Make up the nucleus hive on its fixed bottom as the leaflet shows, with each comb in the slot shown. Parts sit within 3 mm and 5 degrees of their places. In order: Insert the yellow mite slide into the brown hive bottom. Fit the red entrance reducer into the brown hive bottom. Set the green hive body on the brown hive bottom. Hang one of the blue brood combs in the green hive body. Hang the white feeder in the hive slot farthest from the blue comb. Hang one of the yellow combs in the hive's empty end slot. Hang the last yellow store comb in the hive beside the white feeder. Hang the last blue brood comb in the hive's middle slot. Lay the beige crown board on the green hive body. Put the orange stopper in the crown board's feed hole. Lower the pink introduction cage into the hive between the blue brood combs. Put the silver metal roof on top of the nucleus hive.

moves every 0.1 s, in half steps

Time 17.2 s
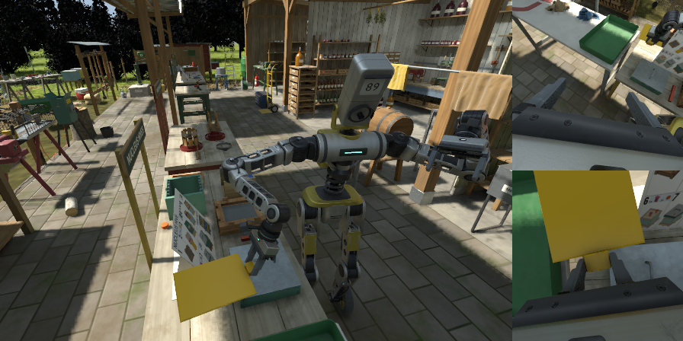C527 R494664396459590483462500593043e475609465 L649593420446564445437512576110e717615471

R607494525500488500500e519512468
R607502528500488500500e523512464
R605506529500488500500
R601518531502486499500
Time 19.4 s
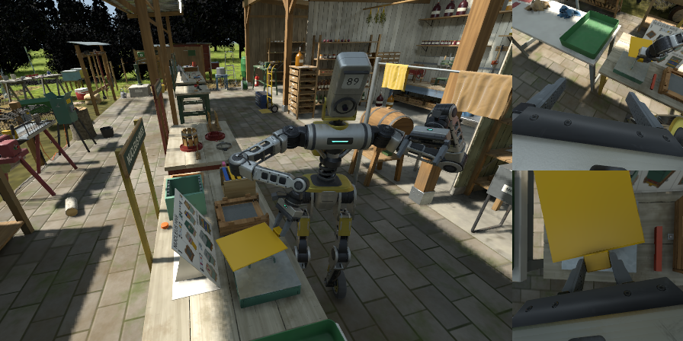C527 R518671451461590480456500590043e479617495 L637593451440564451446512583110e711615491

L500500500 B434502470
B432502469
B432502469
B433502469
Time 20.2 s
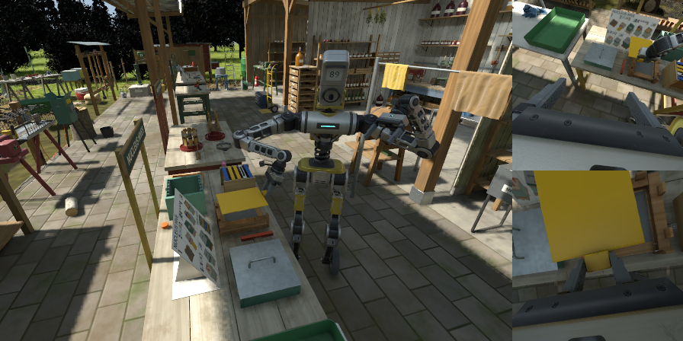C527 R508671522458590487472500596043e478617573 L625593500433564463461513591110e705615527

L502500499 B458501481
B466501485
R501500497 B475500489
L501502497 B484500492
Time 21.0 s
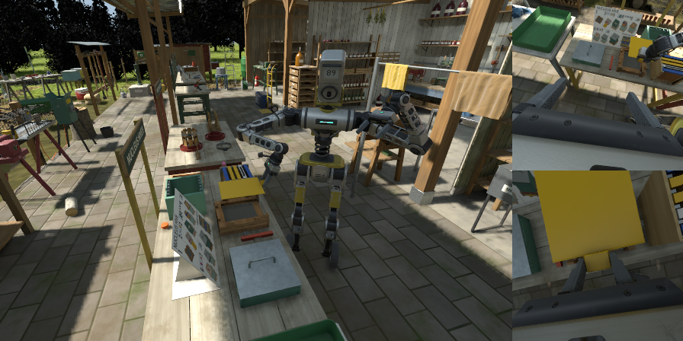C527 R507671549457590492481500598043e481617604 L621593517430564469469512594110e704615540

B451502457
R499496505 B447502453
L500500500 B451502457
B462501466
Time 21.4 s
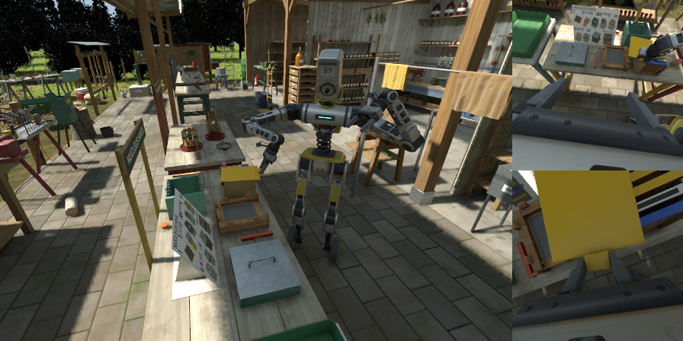C527 R505671585456590497494501600043e487617642 L615593539426564478482513598110e699615548

B477501479
R501502495
L500502493
hold
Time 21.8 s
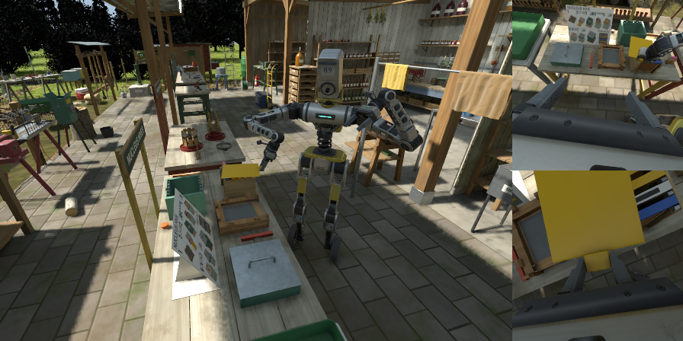C527 R506671590456590498496500600043e490617651 L614593541426564480484512598110e698615551

hold
hold
hold
hold
R508504474
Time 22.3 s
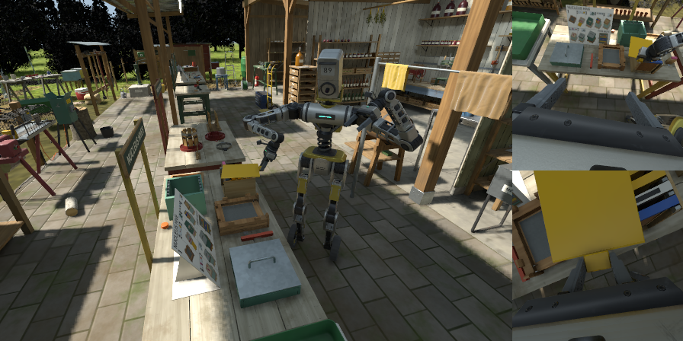C527 R506671590456590498496500600043e489617651 L614593541426564480484512598110e698615550

R520510447
R536514426
R547516417
R562518420498496501500
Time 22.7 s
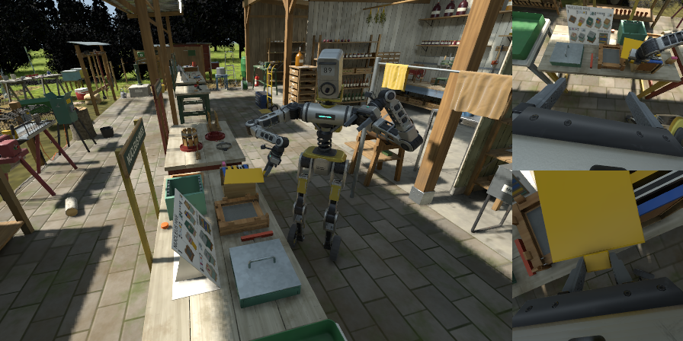C527 R513674576456590499496500600043e495621635 L614593541426564480484513598110e698615551

R573520427498492501500
R584522437500490500500e553514423
R590524448500490500500e554498425
R594524459498488501500e556500433
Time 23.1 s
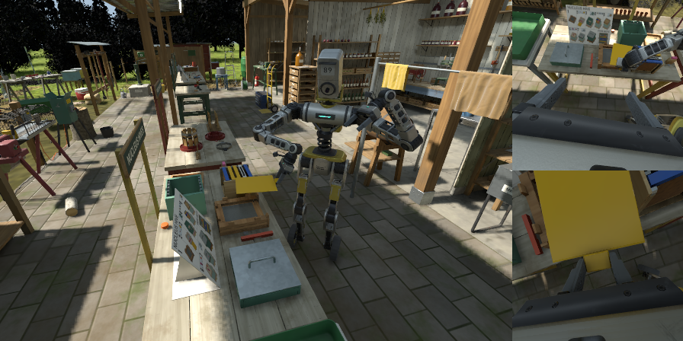C527 R530679562457590496490500599043e506624618 L614593541426564480484513598110e698615551

R598524469498486501500e559510442
R601528478500486500500
R599530484500486500500
R600534493500484500500
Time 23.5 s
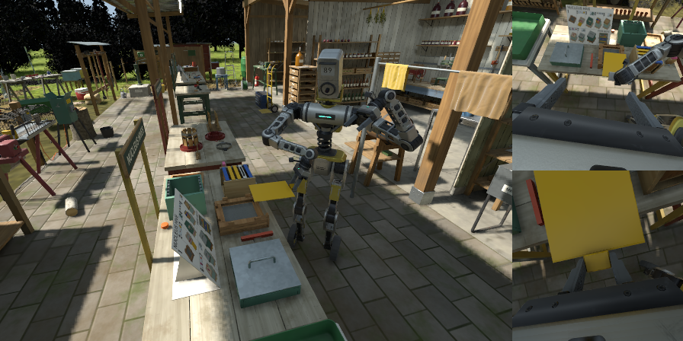C527 R552685556457590491480500598043e520627606 L614593541426564480484513598110e698615551

R599538503500484500500
R591548514498484501500
R579558524497484499500
R552572537499486498500
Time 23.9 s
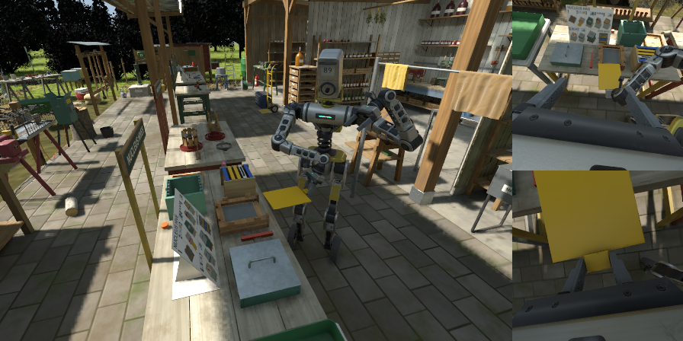C527 R572696558458590485468500595043e533634602 L614593541426564480484513598110e698615551

R521580548500490500500
R488574544
R466564534
R463550517
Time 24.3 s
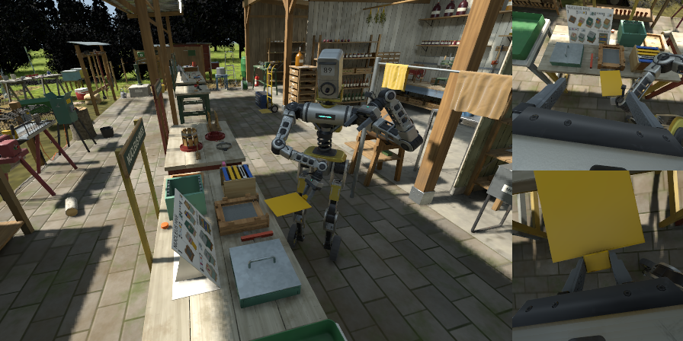C527 R571712567459590483463501593043e532642607 L614593541426564480484513598110e698615551

R472536504
R485518497
R495506499
hold
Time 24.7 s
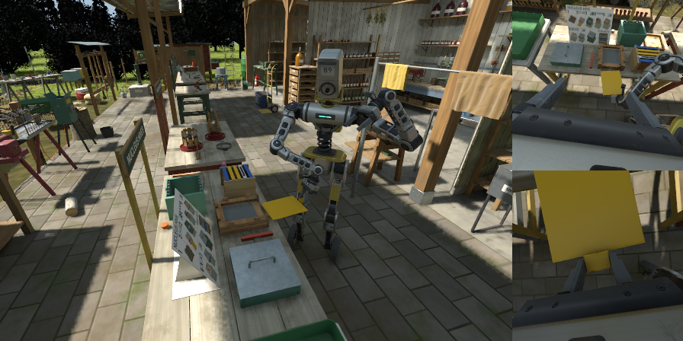C527 R568717568459590484464500593043e530643609 L614593541426564480484512598110e698615551

hold
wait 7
R488498495
R476498491
R469500490500500500500
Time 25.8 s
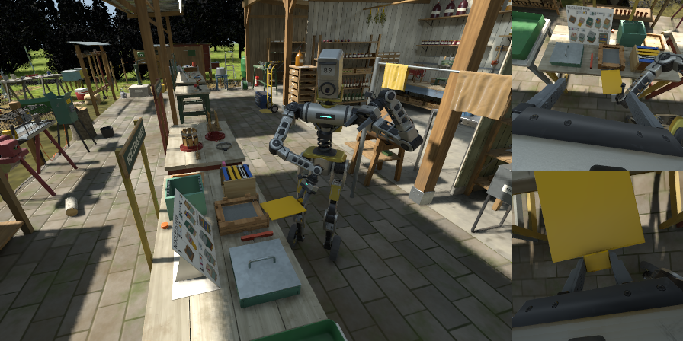C527 R565717567459590484464500593043e529643610 L614593541426564480484513598110e698615551

R470500492
R478498494500502500500
R485500495500506500500
R488500484500512500500
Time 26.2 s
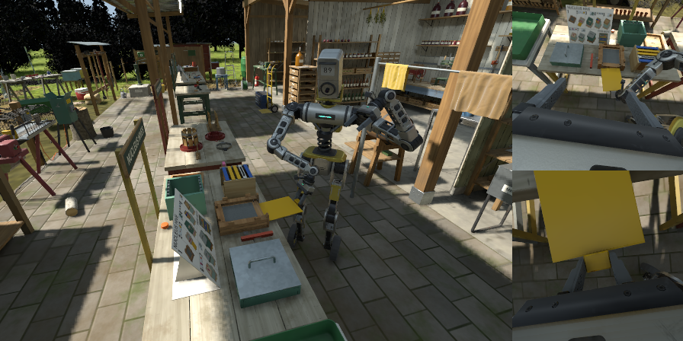C527 R560717565459590485465500594043e526642611 L614593541426564480484513598110e698615551

R492500470500516500500
R494500466499516503500
R494500474499512503500
R496498486500506500500
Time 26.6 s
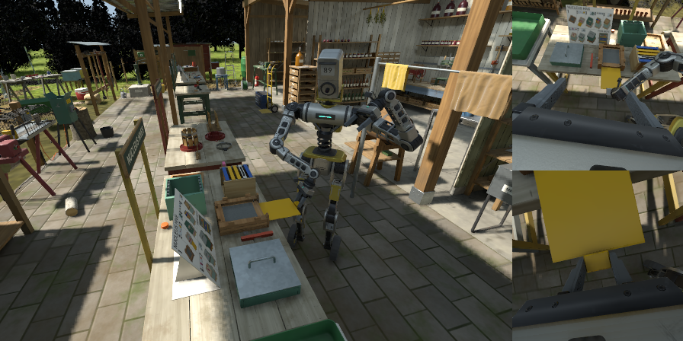C527 R558717559458590489476500597043e530642608 L614593541426564480484512598110e698615551

hold
hold
hold
R475500493
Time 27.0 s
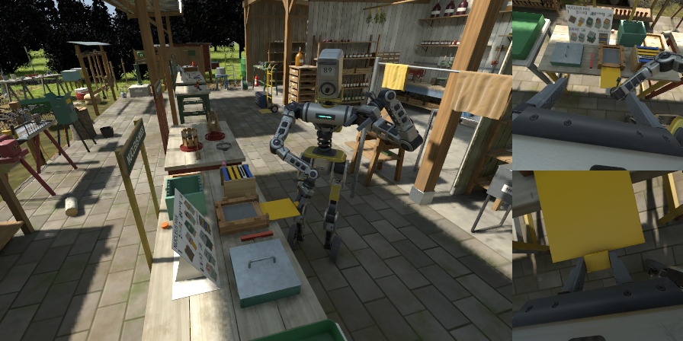C527 R558717558458590490476500597043e530641608 L614593541426564480484513598110e698615551

R448500486
R425500479498502501500
R414500476
R407500475
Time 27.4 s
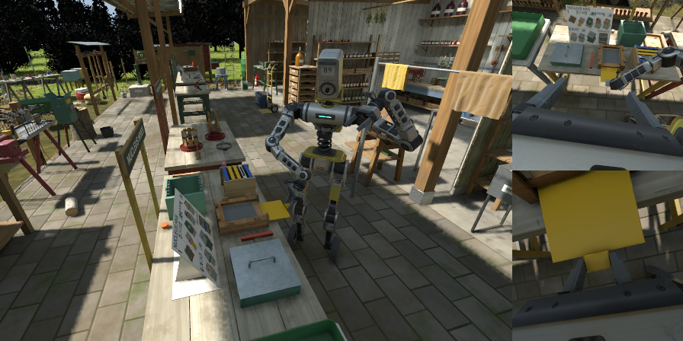C527 R541717554458590489477501597043e524639611 L614593541426564480484513598110e698615551

R408500477
R408500477
R410500476
R417500477
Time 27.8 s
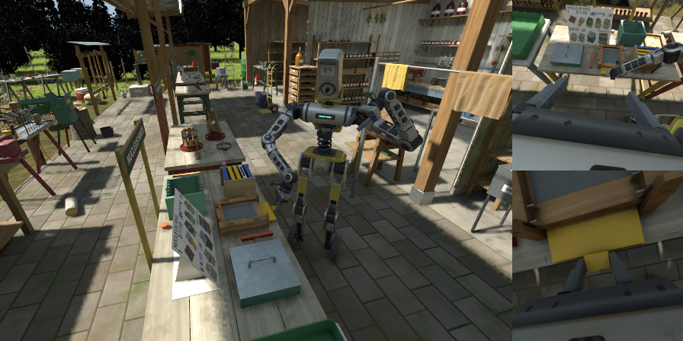C527 R521717549458590489477501597043e518636613 L614593541426564480484513598110e698615551

R426500480
R445500486499500503500
R463500492
R473500493
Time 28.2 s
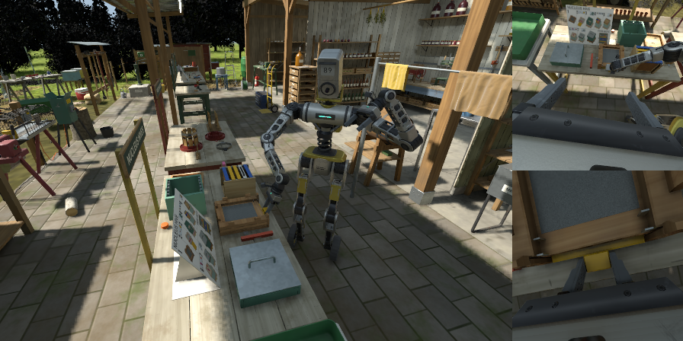C527 R510718546457590489477501597043e517635614 L614593541426564480484513598110e698615551

R478500494
R488500495
hold
hold
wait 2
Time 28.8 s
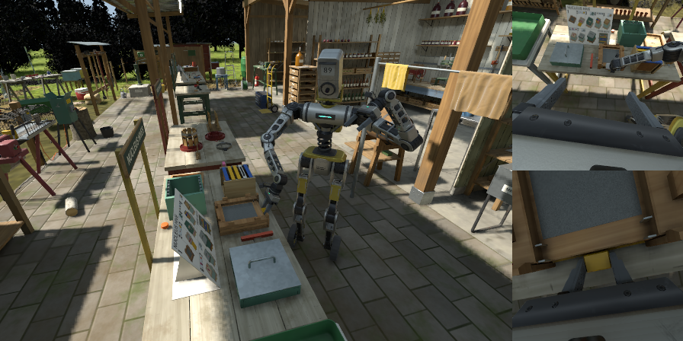C527 R508718545457590489477501597043e517635613 L614593541426564480484513598110e698615551

R496500500500500500515
hold
hold
hold
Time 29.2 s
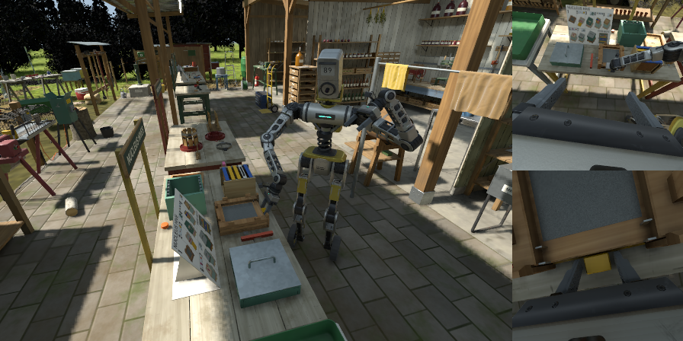C527 R507718545458590489477501597058e517635614 L614593541426564480484513598110e698615551

R501496502
R505478501
R507454500e479472500
R510438501
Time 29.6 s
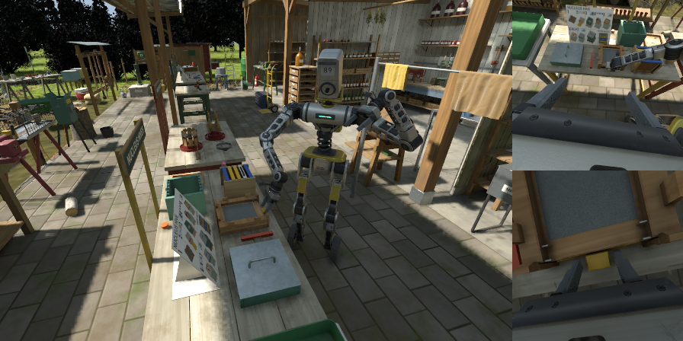C527 R508713545457590489477501597058e514632614 L614593541426564480484512598110e698615551

R510430501
R510420501
R507408500
R503404501
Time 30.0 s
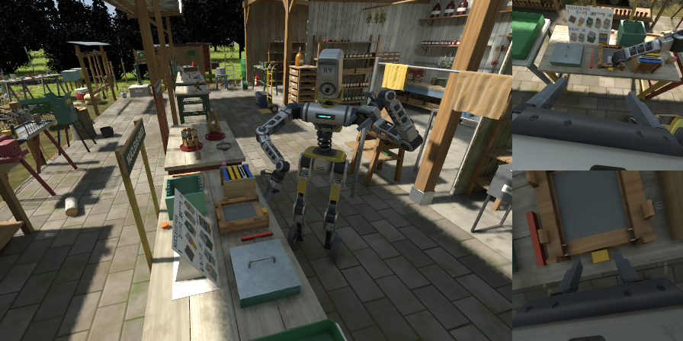C527 R511695546457590489477501597058e508624615 L614593541426564480484512598110e698615551

R497410499
R495430499
R497454499
R498478501
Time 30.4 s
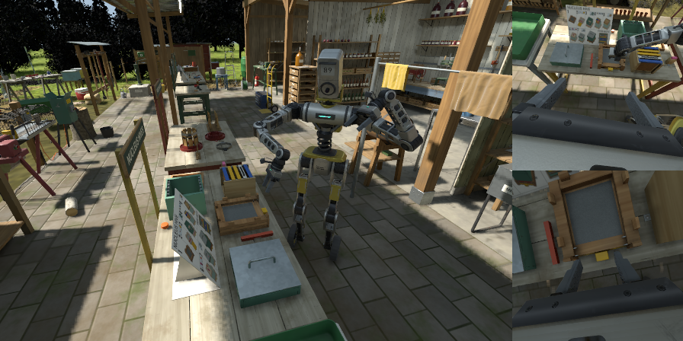C527 R510679546458590489477501597058e505617616 L614593541426564480484512598110e698615551

hold
hold
R500500500
B501500499
B508500494
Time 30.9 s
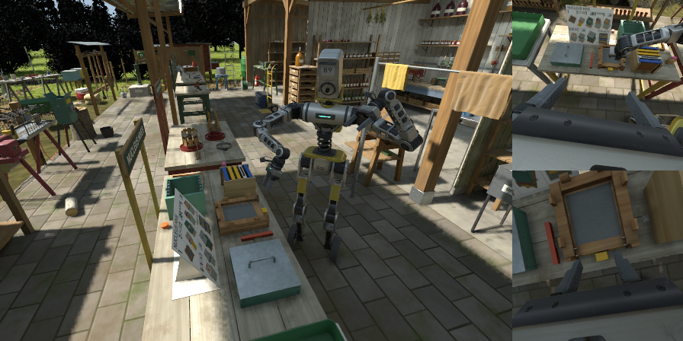C527 R510678546457590489477501597058e505616617 L614593541426564480484513598110e698615550

R499500498 B519500484
B533499472
R496504498 B544498462
L494502497 B553498455
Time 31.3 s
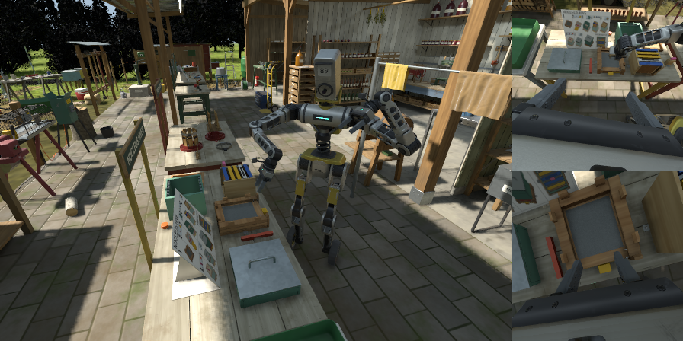C527 R496678543457590493484501599058e496616614 L600593530424564486492513599110e684615533

B559498450
B562497447
B560497447
B556497451
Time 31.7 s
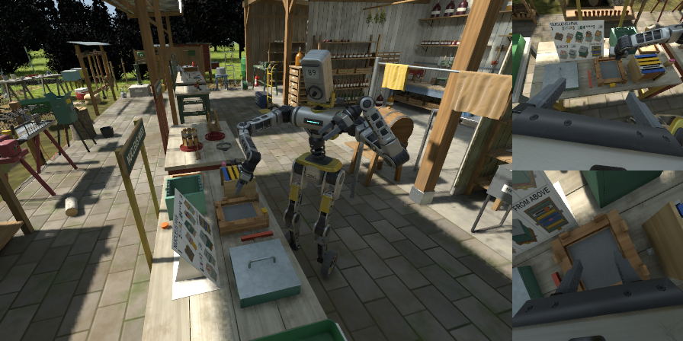C527 R467678540456590500500501600058e479616611 L567593511423564498508512599110e651615501

B549498458
B539499467
B526499477
B513499488
